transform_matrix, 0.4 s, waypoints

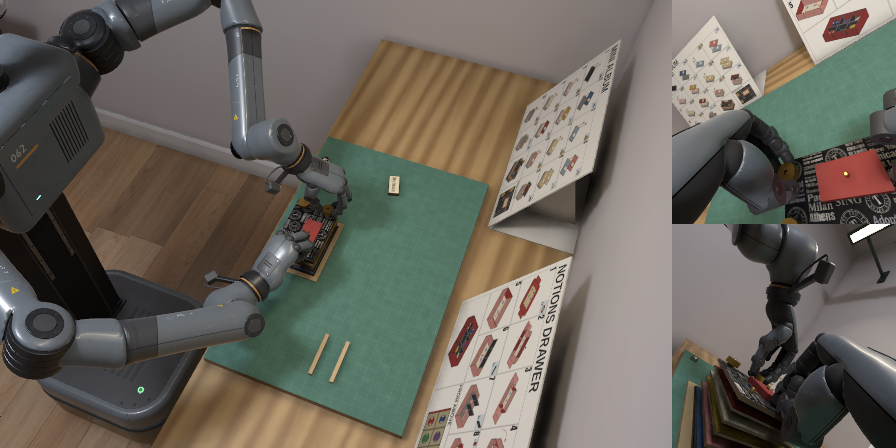R 571 111 91, 27 76 -59, 20 56 81, 0, tips 23 44 81, 23 37 118, 6 44 75, -13 41 66. L 585 214 95, -1 1 -100, -94 -34 0, 17, tips 17 -30 123, 25 -64 124, 6 -63 124, -13 -41 58. Base. Camera 920 -567 1205, -22 55 -81, 93 38 0
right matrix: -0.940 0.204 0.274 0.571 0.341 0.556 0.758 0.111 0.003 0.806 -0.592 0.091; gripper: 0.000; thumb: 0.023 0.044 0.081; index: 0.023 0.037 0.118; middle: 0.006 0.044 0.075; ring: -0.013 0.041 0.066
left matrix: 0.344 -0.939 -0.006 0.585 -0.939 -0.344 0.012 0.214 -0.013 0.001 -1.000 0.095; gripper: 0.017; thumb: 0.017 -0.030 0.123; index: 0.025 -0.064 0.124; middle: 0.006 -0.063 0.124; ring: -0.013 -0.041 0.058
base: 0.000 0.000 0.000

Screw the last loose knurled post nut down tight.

right matrix: -0.940 0.205 0.274 0.571 0.342 0.553 0.760 0.117 0.004 0.808 -0.589 0.088; thumb: 0.023 0.045 0.080; index: 0.024 0.047 0.123
left matrix: -0.420 -0.908 -0.004 0.585 -0.908 0.420 0.004 0.216 -0.002 0.005 -1.000 0.094; gripper: 0.002; thumb: 0.018 -0.041 0.120; index: 0.025 -0.058 0.123; middle: 0.006 -0.058 0.122; ring: -0.013 -0.043 0.056
